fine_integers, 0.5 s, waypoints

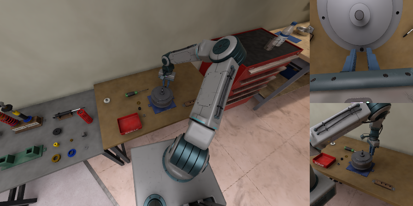R 591 -82 124, 0 1 -100, 55 84 0, 22. Base. Head -12 55. Camera -6 135 797, 55 -12 -82, -22 -98 0
59086,-8224,12410,-8967,-30042,-78,2242,0,0,0,-2174,9683

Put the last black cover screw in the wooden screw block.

59065,-8170,11401,-9571,-29845,-66,2302,0,1,-4,-2163,9684
